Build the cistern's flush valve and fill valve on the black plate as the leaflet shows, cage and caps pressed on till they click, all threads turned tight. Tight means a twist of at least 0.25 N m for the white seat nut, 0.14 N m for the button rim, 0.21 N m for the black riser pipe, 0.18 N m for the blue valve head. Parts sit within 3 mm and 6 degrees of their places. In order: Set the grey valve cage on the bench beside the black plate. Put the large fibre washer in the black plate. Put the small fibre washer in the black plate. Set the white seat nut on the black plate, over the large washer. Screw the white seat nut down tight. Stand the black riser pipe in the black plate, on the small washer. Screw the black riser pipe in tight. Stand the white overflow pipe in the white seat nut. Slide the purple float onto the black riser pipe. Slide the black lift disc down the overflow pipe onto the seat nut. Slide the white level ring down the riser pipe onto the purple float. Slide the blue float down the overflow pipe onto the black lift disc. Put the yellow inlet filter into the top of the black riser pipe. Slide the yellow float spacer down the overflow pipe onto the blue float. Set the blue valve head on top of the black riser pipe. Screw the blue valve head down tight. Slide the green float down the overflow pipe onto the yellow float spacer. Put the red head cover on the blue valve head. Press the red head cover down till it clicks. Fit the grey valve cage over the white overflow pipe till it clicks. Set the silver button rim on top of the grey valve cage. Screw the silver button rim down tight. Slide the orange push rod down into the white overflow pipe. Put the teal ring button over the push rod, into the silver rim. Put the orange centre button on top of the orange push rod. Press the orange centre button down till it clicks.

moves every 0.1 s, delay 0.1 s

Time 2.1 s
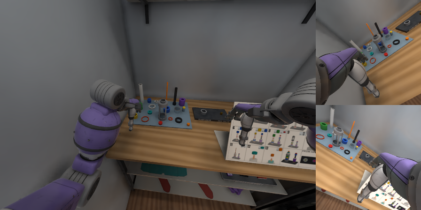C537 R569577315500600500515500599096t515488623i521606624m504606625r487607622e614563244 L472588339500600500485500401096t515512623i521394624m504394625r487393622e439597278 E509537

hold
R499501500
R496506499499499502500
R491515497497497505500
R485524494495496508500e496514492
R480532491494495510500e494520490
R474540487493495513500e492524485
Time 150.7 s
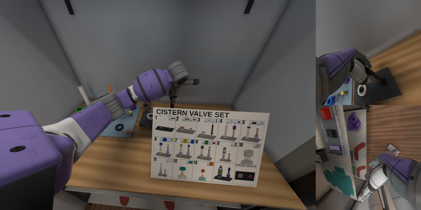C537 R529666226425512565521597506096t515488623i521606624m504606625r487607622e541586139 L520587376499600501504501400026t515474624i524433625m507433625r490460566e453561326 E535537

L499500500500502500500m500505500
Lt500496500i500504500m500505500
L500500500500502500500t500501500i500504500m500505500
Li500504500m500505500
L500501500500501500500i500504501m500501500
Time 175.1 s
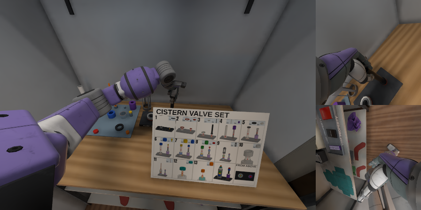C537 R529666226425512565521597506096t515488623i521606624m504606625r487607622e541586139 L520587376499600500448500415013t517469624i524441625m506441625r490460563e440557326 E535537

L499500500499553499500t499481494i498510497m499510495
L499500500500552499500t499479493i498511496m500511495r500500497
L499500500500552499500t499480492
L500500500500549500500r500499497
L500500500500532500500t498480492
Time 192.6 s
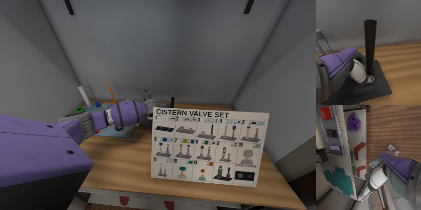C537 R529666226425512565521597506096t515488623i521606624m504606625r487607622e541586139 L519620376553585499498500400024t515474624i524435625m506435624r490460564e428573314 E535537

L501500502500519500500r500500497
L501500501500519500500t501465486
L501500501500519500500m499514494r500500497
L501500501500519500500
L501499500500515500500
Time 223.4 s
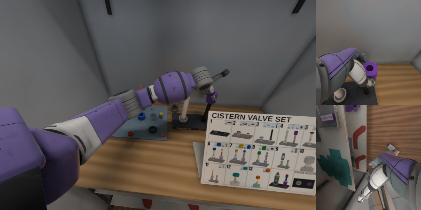C537 R529666226425512565521597506096t515488623i521606624m504606625r487607622e541586139 L570577371561580503505500400044t515484625i524425626m507425625r490457556e471557326 E535537

L501503500500500504500t502489498m499505499
L501503500500500503500
L501502500500500502500
hold
hold
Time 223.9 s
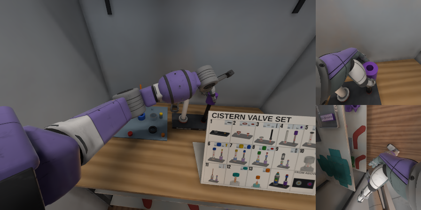C537 R529666226425512565521597506096t515488623i521606624m504606625r487607622e541586139 L571578371554584503505500400044t516484624i524425626m506425625r490457556e474556326 E535537

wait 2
Lt500489499i499506499
L500501500
L500510500
L500521500
L500531500
L500536500
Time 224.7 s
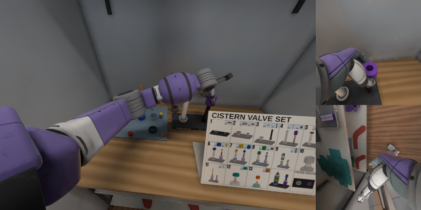C537 R529666226425512565521597506096t515488623i521606624m504606625r487607622e541586139 L571583371554584503505500400044t515484625i523425626m506425625r490457556e474558325 E535537

L500539500e499515495
L500540500e499514494
L500537500e500514494
L500534500t499489498m501505499
L500525500
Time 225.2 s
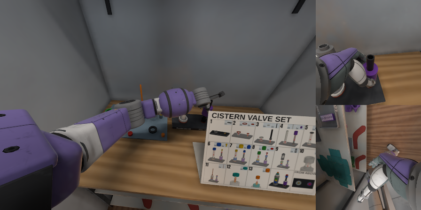C537 R529666226425512565521597506096t515488623i521606624m504606625r487607622e541586139 L571602371554584503505500400044t515484625i523425626m506425625r490457556e474566322 E535537

L500518500
L500510500
hold
hold
hold
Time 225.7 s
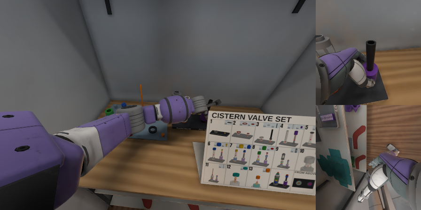C537 R529666226425512565521597506096t515488623i521606624m504606625r487607622e541586139 L571610371554584503505500400044t514484624i524426626m507425626r490457556e474569320 E535537

hold
hold
L499499500t502489499i500505499
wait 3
Lt500494500i500503500m500502500
L500500500500501500500t499500500i499500500m500501500
Lt500501500i500499500m500499500
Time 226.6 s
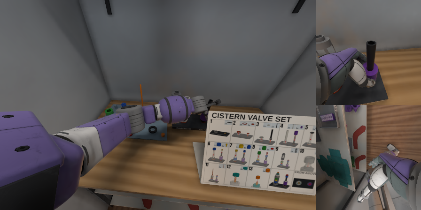C537 R529666226425512565521597506096t515488623i521606624m504606625r487607622e541586139 L571610371554584503505500400045t515485625i524425626m507425626r490457556e474569320 E535537

Lt500502500i500498500m500498500
Lt500502500i500498500m500497500
Lt500503500i500497500m500497500
Lt500506500i500492500m500493500r500502504
Lt500504500r500501505
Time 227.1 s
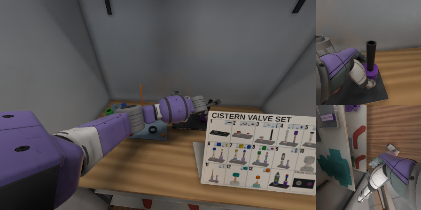C537 R529666226425512565521597506096t515488623i521606624m504606625r487607622e541586139 L571610371554584502504500400050t514487625i524423626m507422626r490457556e474569320 E535537

Lt500502500r500501505
L500496500r500501505
L500486500r500501505
L499474500r500501504
L496463499500499500500e495484509
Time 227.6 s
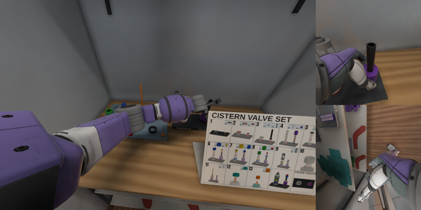C537 R529666226425512565521597506096t515488623i521606624m504606625r487607622e541586139 L571608371554584502504500400060t514491625i524416626m507416626r490459564e474569321 E535537

L492457498500498500500
L485454496500496500500
L478453494500495501500
L470456493500494501500
L465461492500493501500e475484508
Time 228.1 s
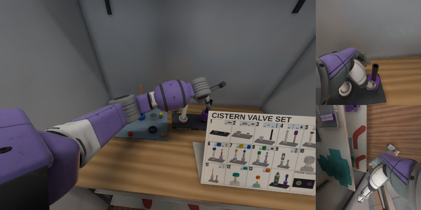C537 R529666226425512565521598506096t515488623i521606624m504606625r487607622e541586139 L565586369554584505509500400060t514491625i524416626m507416626r490459566e468561325 E535537

L460467490499493501500e471486507
L457473489499493501500e468489505
L453481489499493501500
L452490489500493501500
L455510489500493501500
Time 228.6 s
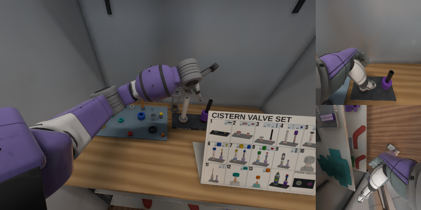C537 R529666226425512565521598506096t515488623i521606624m504606625r487607622e541586139 L544570364552584512522501402060t514491625i524416626m507416626r490459566e453555328 E535537

L465528491500493501500
L478544494499493501500e479515491
L490550497499493501500e490517492
L497550499500494501500
L500548499500495501500
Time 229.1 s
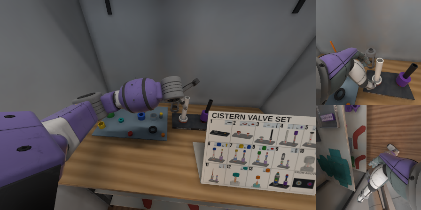C537 R529666226425512565521597506096t515488623i521606624m504606625r487607622e541586139 L529584361549585518534501406060t514491625i524416626m507416626r490459566e440561324 E535537

L500540500500497500500
L500531500500498500500
L500517500
hold
hold
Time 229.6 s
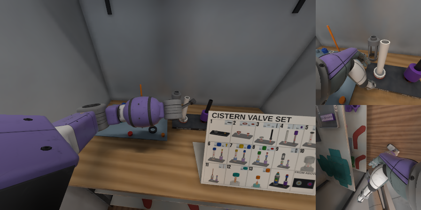C537 R529666226425512565521597506096t515488623i521606624m504606625r487607622e541586139 L528603360548585521539501408060t514491625i524416626m507416626r490459566e440569321 E535537

hold
Lt501501500i499498500m499502499
Lt500506501i497492501m498517492
Lt500514500i494485500m498531477
Lt500518499i493482498m500534461
Lt501515498i494487497m501524461
hold
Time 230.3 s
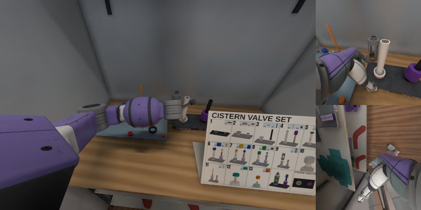C537 R529666226425512565521597506096t515488623i521606624m504606625r487607622e541586139 L528603361548585521539501408065t514504625i519401626m505446603r490459566e440569321 E535537

hold
Lm500501494
Lt500495501i500501500m500500496
L493501498t500490501i500506501
L483504496500499500500t500485501i500511501e484496498
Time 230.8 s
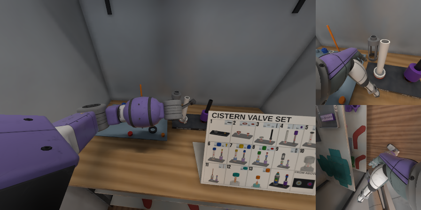C537 R529666226425512565521597506096t515488623i521606624m504606625r487607622e541586139 L528602361548585521539501408070t516511623i515395624m506457576r490459566e440569321 E535537

L473507493500496500500t500487500i500511500e477495496
L465509491500492500500t500489500
L460510490500489501500t499494500i499508499
L457511489499487501500t500494500i500503500m500500499
L455511488499486501500t500499500i500501500
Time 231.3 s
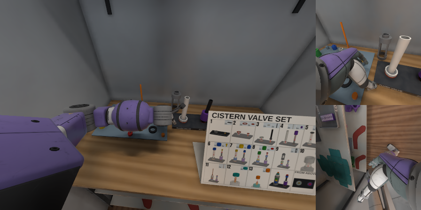C537 R529666226425512565521597506096t515488623i521606624m504606625r487607622e541586139 L514606357545585526547501412044t516493624i515411625m506457575r490459566e429567318 E535537

L455511489500486501500t500499500i500502500
L460510490500488501500t500496500i500507500m500500499r500500499
L465509491499490501500t499500500i500502500m500500501r500500501e481490493
L472507493499493501500m500500501
L477506494500496501500i500498500
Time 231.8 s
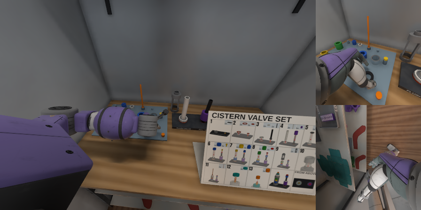C537 R529666226425512565521597506096t515488623i521606624m504606625r487607622e541586139 L492611352538586534566501425036t515489624i515417625m506457574r490459565e417564313 E535537

L486504496
hold
hold
L500500501
hold
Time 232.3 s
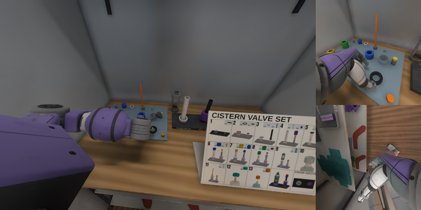C537 R529666226425512565521597506096t515488623i521606624m504606625r487607622e541586139 L486613350536586535568502427039t514490624i515415625m506457575r490459566e412562311 E535537

hold
hold
L505506504
L510512509
L512519510
L510522509
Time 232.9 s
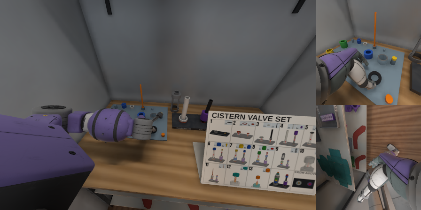C537 R529666226425512565521597506096t515488623i521606624m504606625r487607622e541586139 L487615352535587535568502427039t514490624i515415625m506457575r490459566e414564312 E535537

L506521505
L502517502
L500509500
hold
L500501500t500501500
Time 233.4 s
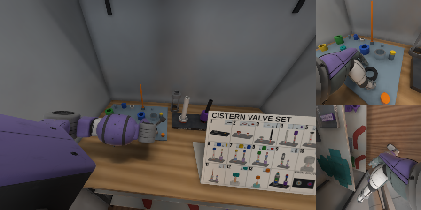C537 R529666226425512565521597506096t515488623i521606624m504606625r487607622e541586139 L490624355535587535568502427039t515490624i515415625m506457575r490459566e418569311 E535537

hold
Lt500497500i500503500
Lt500495500i500505500
Li500505500
Li500505500
Lt499496500i500505500
Li500505500
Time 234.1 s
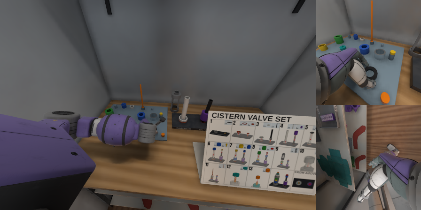C537 R529666226425512565521597506096t515488623i521606624m504606625r487607622e541586139 L490624355536586535568501427033t516487624i515421625m506457575r490459566e418569311 E535537

Lt499500500i500501500
Lt499495500i500504500m500500498r500500498
L500501500t500494499i501505499m500500497r500500497
Lt500493499i501506499
Li500506499m501500497r500500497
Lm501500497r500500497
Lm500500497
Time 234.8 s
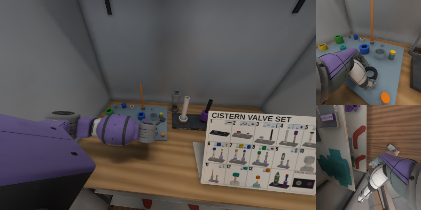C537 R529666226425512565521597506096t515488623i521606624m504606625r487607622e541586139 L490624354536586535568501427031t516486624i515423625m506457571r490459563e418569311 E535537

L500498500m500500497r500500497
L502488501
L506475502
L514466505500501500500m500499498r500499499
L524462508500503500500
